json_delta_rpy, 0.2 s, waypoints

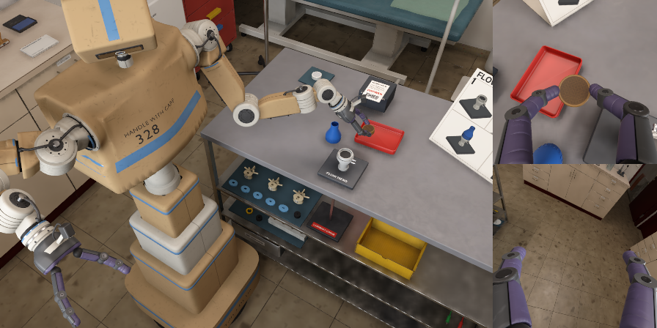R 356 -463 1251, 87 -2 -50, 17 -92 34, 126, tips 0 -74 146, 0 74 147. L 512 551 920, 62 33 -72, 48 -88 1, 37, tips 0 26 146, 0 -27 146. Base. Camera 837 -569 2042, -41 51 -76, 82 57 -6

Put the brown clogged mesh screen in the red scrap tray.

{"right": {"position": {"x": 0.1, "y": 0.9, "z": 0.3}, "rotation": {"roll": -0.1, "pitch": 0.0, "yaw": 0.0}}, "left": {"position": {"x": 12.1, "y": 73.7, "z": -33.6}, "rotation": {"roll": 1.4, "pitch": -2.4, "yaw": 4.3}, "grip": 0.18, "thumb": {"thumb_x": 0.0, "thumb_y": -10.8, "thumb_z": -3.4}, "index": {"index_x": 0.0, "index_y": 15.8, "index_z": -4.4}}}
